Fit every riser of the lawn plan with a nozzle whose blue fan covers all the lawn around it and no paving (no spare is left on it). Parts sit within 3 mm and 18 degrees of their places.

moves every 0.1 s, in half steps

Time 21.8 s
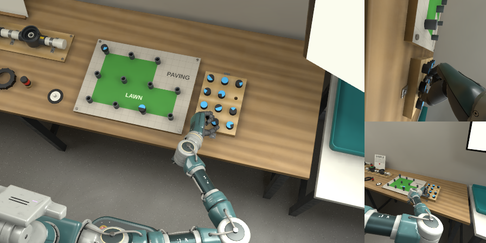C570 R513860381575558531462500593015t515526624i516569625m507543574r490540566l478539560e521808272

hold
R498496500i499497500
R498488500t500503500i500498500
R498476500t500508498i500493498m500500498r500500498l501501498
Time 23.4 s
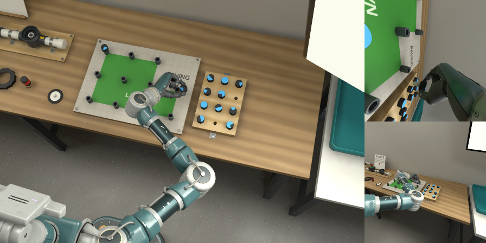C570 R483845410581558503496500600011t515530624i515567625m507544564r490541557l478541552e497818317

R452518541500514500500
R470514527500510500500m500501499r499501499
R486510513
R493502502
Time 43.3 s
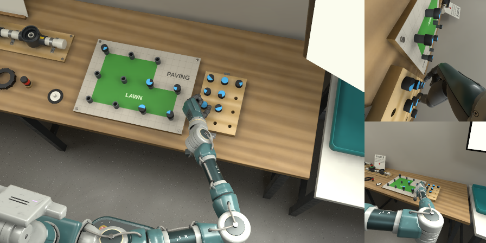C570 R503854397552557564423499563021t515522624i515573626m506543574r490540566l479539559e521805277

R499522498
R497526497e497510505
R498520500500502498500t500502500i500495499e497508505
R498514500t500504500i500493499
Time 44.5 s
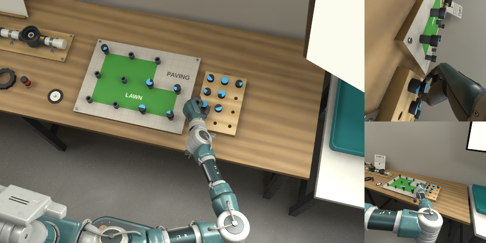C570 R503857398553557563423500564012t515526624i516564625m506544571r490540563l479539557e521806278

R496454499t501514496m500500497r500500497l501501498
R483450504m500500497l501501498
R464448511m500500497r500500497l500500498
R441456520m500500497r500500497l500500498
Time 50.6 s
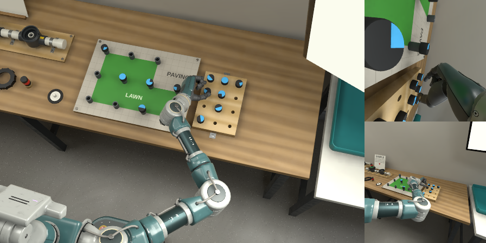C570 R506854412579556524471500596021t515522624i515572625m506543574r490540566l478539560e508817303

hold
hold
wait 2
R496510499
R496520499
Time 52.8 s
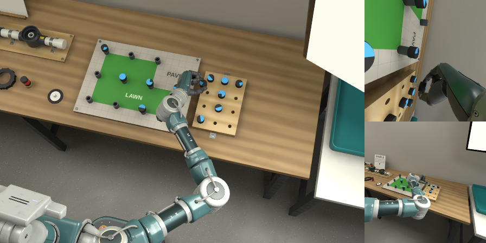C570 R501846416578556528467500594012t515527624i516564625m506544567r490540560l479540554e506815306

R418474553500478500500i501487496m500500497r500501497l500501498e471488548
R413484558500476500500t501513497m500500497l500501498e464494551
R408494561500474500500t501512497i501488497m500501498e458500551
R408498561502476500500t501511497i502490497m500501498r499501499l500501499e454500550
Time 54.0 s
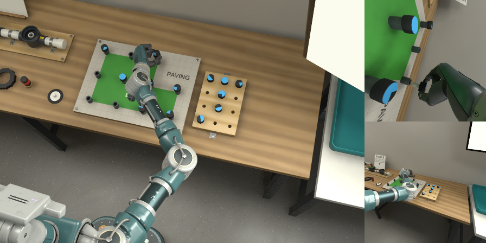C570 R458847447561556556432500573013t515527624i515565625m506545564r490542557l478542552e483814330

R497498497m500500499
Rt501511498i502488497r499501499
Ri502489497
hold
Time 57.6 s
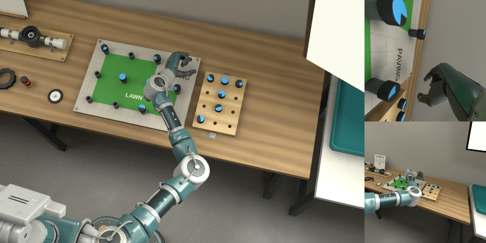C570 R495847432580556522474500597022t514521625i515573626m507543574r490541566l479539560e492816322

R576524470500530500500e506504493
R560528476500524498500e503504495
R542528482500518498500
R521520489500510500500
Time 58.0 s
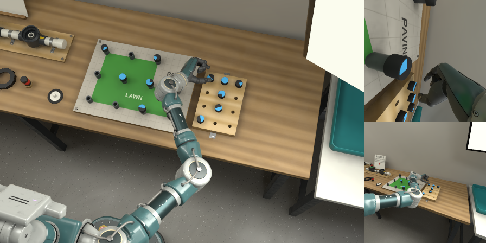C570 R508853427583556507492500600022t514521625i515573626m507543574r490541566l479539560e493817320

R507508496
hold
hold
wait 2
R497510497
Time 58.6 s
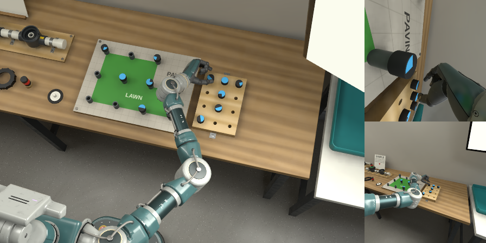C570 R510854427583556506493500600022t514521625i515573626m507543574r490541566l479539560e493818320

R497522497
R499526498
R498520500t500504500i500495500
R499514498t500506500i500493500
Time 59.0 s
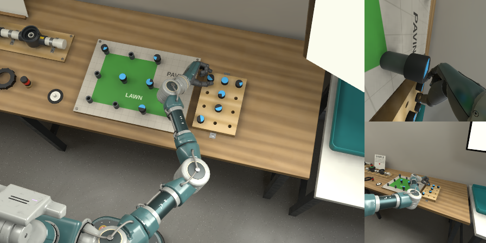C570 R510859427583556506493500600021t515522625i515572626m507543574r490541566l479539560e492819320

R497508497t500506500i500492500
R499502498t501504499i501495499
Rt501509498i501491498m500500498r500500498l500500498
Rt501511497i501489497m500500497r500500497
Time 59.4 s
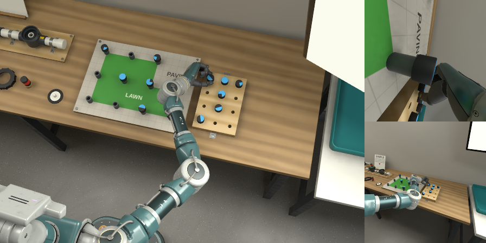C570 R510860426583556506493500600013t515527624i515566626m507543574r490541565l479539559e492820320

Rt501511497i501489497m500500497l501500497
R498488500t501511497m500500497r500500497
R499476498t501510498i502490497m500500497r500500497l501501497
R499462498t501509498m500500497
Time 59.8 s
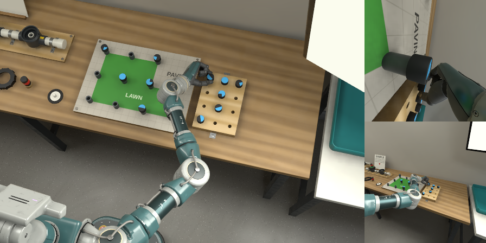C570 R510858427583556506493500600012t515528624i515565625m507543570r490541562l479540556e492819320

R494454499i501491498m500500497r500500497l500500498
R483448504500498500500m500500497l500500498
R465448509500492500500t501511498m500500497r500501497l500500498
R442454516500486500500t501510498m500500497l500501498
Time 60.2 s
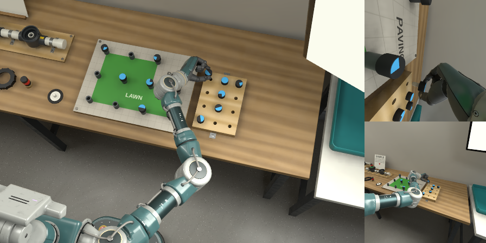C570 R506848427582556508491500600012t515528624i515565626m507543566r490541559l479540553e493816321

R422462521500480498500t501508498i502492498r500501498l500501498e487486519
R406474527500476498500t500506498i501493498m500501498r499501499e479488524
R395484531500474500500t501504499i501495499m499501500r499501500l500501500
R393492532500474500500i500496499m499501502r500500502l500500502
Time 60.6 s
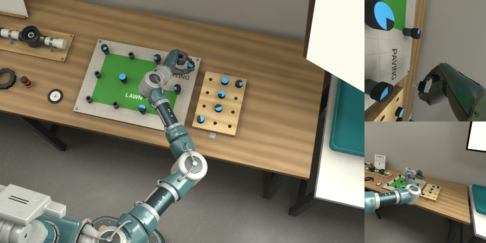C570 R488843434580556521475500597013t515527624i515565626m507544564r490542557l478541552e489814325

R393496532500474500500t501508498i501493498
R393500530500472500500t500510498i501491498m500500501r500501500l501500500
R393498530500472500500m500500499r500501498
R395498531500472500500t501512497i502488497m500500498l500501498e458494528
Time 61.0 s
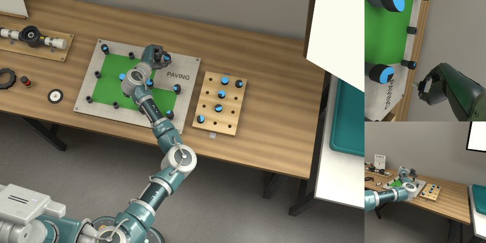C570 R466843441575556536457500590012t515528624i515566626m506544565r490543558l479541553e481815331

R394498533500474500500t501511497m500501498e453492529
R394502533500474500500t501509498i501490497e449492528
R397508531502474500500t501508498i501491497r500501499
R406514527502474500500i501492498
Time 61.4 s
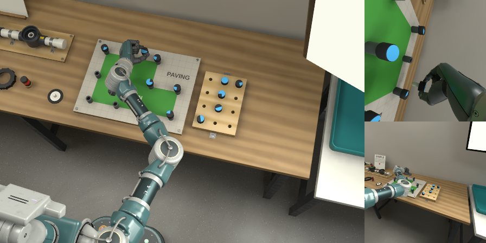C570 R444843449567555549441500581012t515528624i515566625m506545563r490543557l478542551e471814337

R420518523500478502500
R442518516500484500500t501511497i501488497
R462514511500490500500t501512497
R481510503
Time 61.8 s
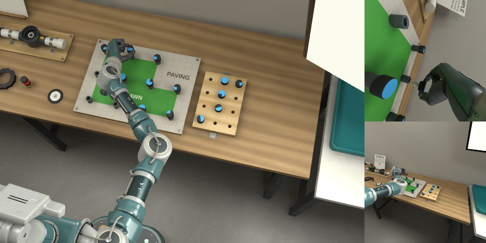C570 R431847453561556557432500573012t515528624i515566625m506545563r490543556l478542551e463814339

Rt501511498
hold
hold
Rt501509498i502491498m500500499
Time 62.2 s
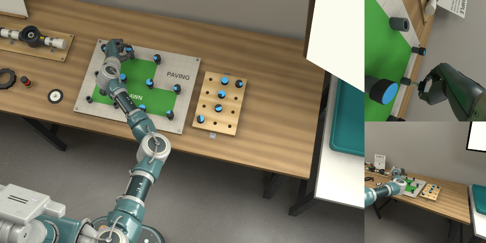C570 R431848453560556557431500573012t515528625i515565625m506545563r490543556l478542551e462814339

Rt500507498i501492498
R499502498t500505499i501494499m500500501r500499501
R500506498i500495499m500499503r500499502l501499501
R500514498i501495499l501499502
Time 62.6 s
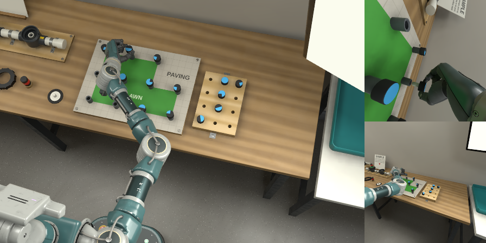C570 R431848453560556557431500573013t515527625i515566626m506545564r490543557l478542551e462815339

R499520498t501505499m500499503r500499502
R496524499t501504499i501495499l500499502
R498524500m500500502r500499502
R499522498t500504499m500500502
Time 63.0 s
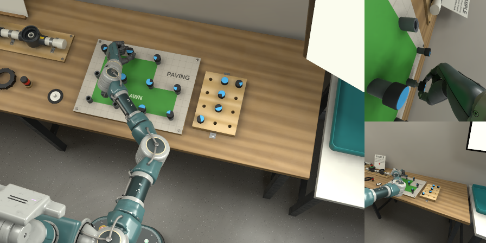C570 R431853454560556557431500573013t515527624i515566626m506544566r490541559l478540554e461817339

R497516497t500506499i500494499
R497508497t500507498i500493498m500501500r499500500
Ri501493498m500501499r499501499l500501499
R499500498m500501498
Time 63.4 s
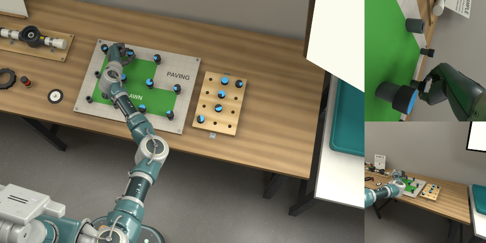C570 R431856453560556557431500573012t515527624i515566625m506544567r490541560l478540554e460818338

Rt501507498i501492498m500500499r500501499
Rt501511497i501489497m500500498r500500498l501500499
Rt501506499i501494499m500500499r500500499
R498498500t500500501i501500500m500500501r500500501l500500501
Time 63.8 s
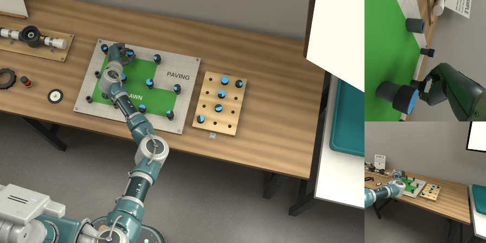C570 R431856453560556557431500573012t515528624i515566625m506545565r490542558l479541553e460818338

R498496500t500499500i500501500r500500501l500500501
Rt500498500i500502500
Rt500498500i500502500
R499498498t500497500i500503500
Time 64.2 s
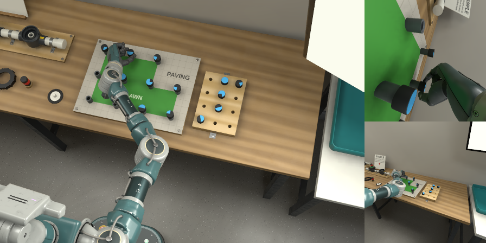C570 R431855454560556557431500573016t514525624i515568626m506544567r490542559l478541554e460818338

R499490498t500496500i500504500m500500501r500499501l500499501
R499478498m500499503r500498503l500500502
R504466493m500499505r500498503l500500502
R515462481500502500500m500500505r500498503l500500502
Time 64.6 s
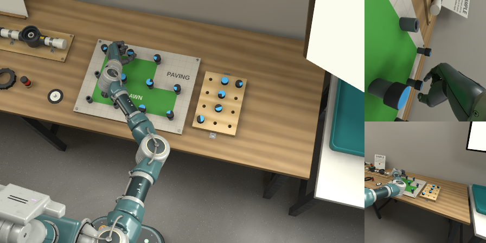C570 R431852453560556557431500573021t514522624i515572626m506544569r490540562l478541555e462817339

R532466465500506500500m500500504r500500502e549492486
R549476447500510500500r500500502l500500502e567498474
R563486434500512500500t501500500m500500502r500500502
R571494423500512502500r500500502
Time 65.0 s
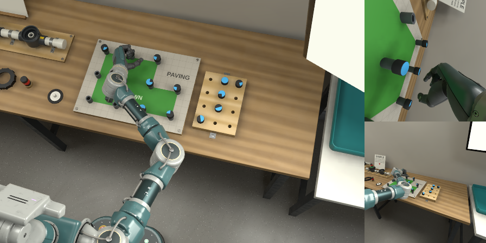C570 R441846443563556554435500576021t514522624i515572626m506543573r490540564l478541557e475817333

R577498419498514501500l501500501
R579500417498514500500r500501501l501498502
R577500419498514500500l501499501
R579500419500514500500
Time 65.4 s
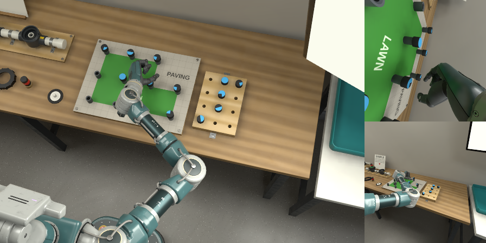C570 R457846426567557547443500582021t515522624i515572626m506544574r490540566l479539559e491819321

R579500419500514502500e566496435
R579502417498514501500l500500501e563490432
R579500419498516501500e558490428
R577500419498516500500e554488425
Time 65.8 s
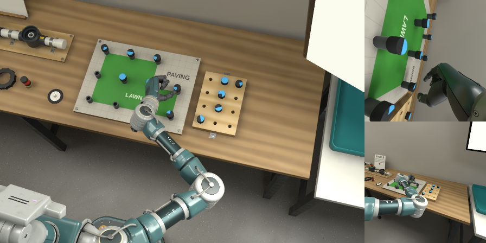C570 R474846409571558540451499587021t515522624i515572626m506544574r490540566l478540560e505818306

R577502419500514500500
R579508419500514500500
R573516424498514501500
R565524432498512501500
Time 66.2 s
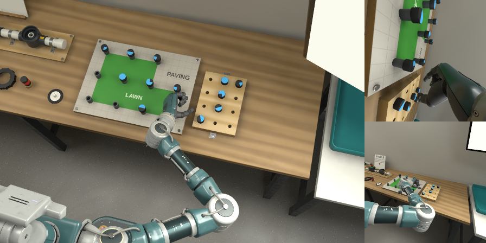C570 R491848392574558533460500592021t515522624i515572626m506544574r490540566l478540560e515815289

R549528447500510500500
R534528463
R518520480500504500500
R506510491
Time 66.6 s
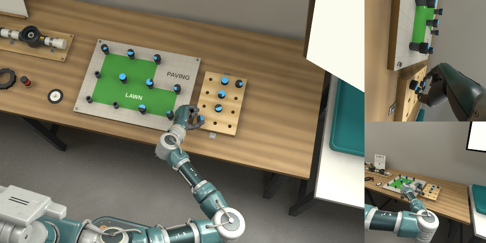C570 R499854384575559529464499593021t515522624i515572626m506544574r490540566l478540560e518814280

hold
hold
hold
R497510497
R497522497
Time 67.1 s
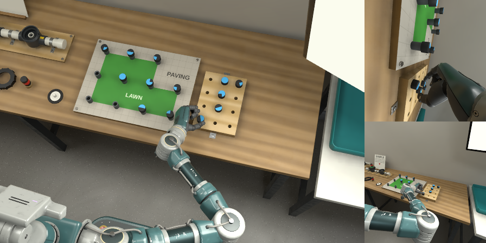C570 R499854384576559529465499594021t515522624i515572626m506544574r490540566l478540560e518814280

R498528500
R498524500t500503500i500497500
R498514500t500505500i500495500
R497506497i500495500
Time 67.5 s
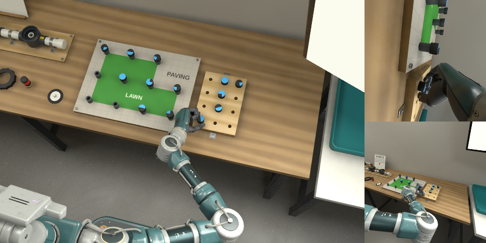C570 R499860384576559529465500594018t515524624i515570626m507544574r490540566l478540560e517816280

Rt500504500i500495500
R498500500i500497499
R498500500t500507498i500492498m500500498r500500498l501500498
R498498500t501512497i502487497m500500497r500500497
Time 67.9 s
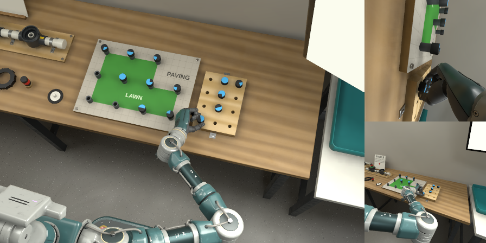C570 R499860384576559529465499594013t515527624i515566625m507544574r490540566l479540560e517816280

R496488499t501514496i502487496m500500497l501500497e503488503
R498476500t501514496i502486496m500500497r500500497
R499462498m500500497r500500497l500500498
R497456497m500500497l500500498
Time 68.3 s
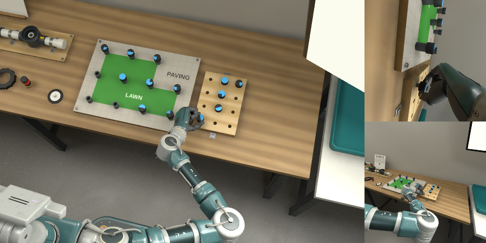C570 R499856384575559529465499594012t515528624i515565625m507544570r490540562l479540556e518814280

R487448501500494500500m500500497r500500497l500500498
R472448503500488500500
R453454506500480498500m500500497r500501497l500501498
R438462509500474498500
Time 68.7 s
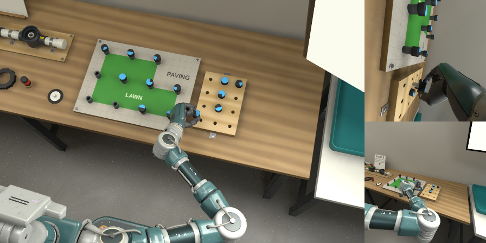C570 R494846385573559535457500590012t515528624i515565625m507544567r490540559l479540554e519811281

R425474510500468500500m500500497r500501498l500501498
R419484510500466500500
R415494511500464500500
R415498511500464500500m500501499r500501499l500501498
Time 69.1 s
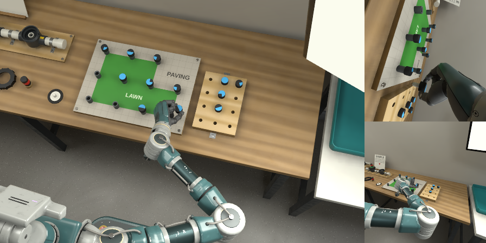C570 R478843388563559551437500578012t515528624i515565625m507544564r490541557l478541552e518811284

R416498512500462500500e495498521
R416498512500462500500e494496525
R418500514500464500500r499501499e493498527
R416500513500464500500
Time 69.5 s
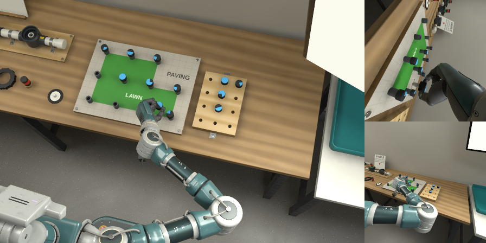C570 R462842391550558564421500561012t515528624i515565625m507545563r490542556l478542551e516811290

R418498514500462500500
R418500512500462502500
R418498514500464502500
R416500513500464500500
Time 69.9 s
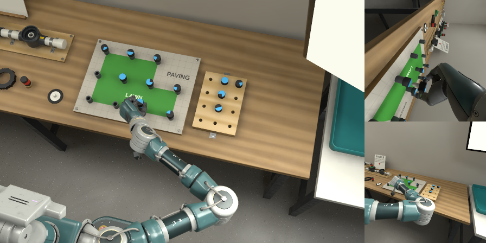C570 R443843395529559576407500535012t515528624i515565625m507545563r490543556l478542551e513811297

R418502514500462500500
R420508514500462500500
R429512513500468500500
R437518511500472500500
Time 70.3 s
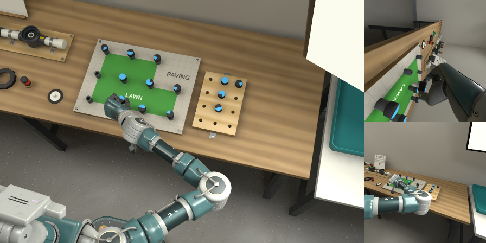C570 R426844398509559580401500511012t515528624i515565625m507545563r490543556l478542551e508808307

R455518507500480500500
R470516505500486500500
R484508500
hold
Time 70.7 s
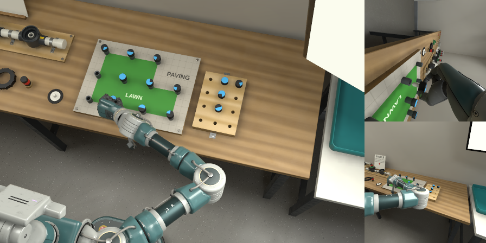C570 R419847400500559581400500500012t515528624i515565625m507545563r490543556l478542551e506806312

hold
R498500500
R498502500
R496506499
R496512499
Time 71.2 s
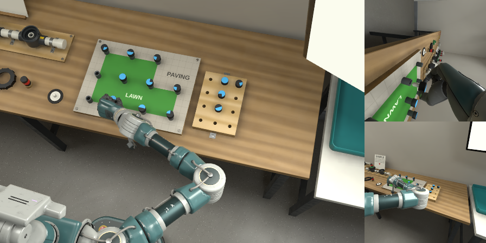C570 R419848400500559581400500500012t515528624i515565625m507545563r490543556l478542551e505807312

R496518499
R497524497
R497526497
R497524497
